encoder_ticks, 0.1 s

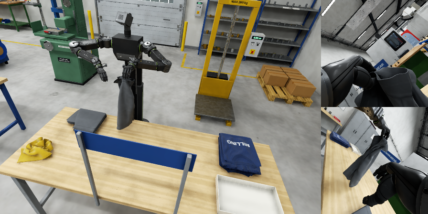R joints 80 60 -100 132 21 -33 63, 459 -71 366, 30 30 -91, 64 64 42, 60, tips 13 3 104, 18 75 105, 3 75 105, -11 76 102, -23 76 91. L joints 68 51 -66 117 2 -64 75, 632 180 517, 74 0 -67, -67 -1 -74, 3, tips 11 -35 103, 16 -50 105, 3 -51 105, -10 -45 103, -23 -46 92. Torso joints 940. Base. Camera 1787 660 1155, -80 -13 -58, -21 98 7
2963,2731,910,3552,2287,1678,2761,60,13,3,104,18,75,105,3,75,105,-11,76,102,-23,76,91,2817,2627,1299,3376,2067,1323,2897,3,11,-35,103,16,-50,105,3,-51,105,-10,-45,103,-23,-46,92,940,0,0,2048

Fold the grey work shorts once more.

2963,2731,910,3553,2287,1677,2762,60,13,3,104,18,75,105,3,75,105,-11,76,102,-23,78,90,2817,2627,1299,3377,2067,1322,2897,0,15,-53,95,17,-38,100,3,-45,103,-11,-45,102,-23,-46,92,940,0,0,2048
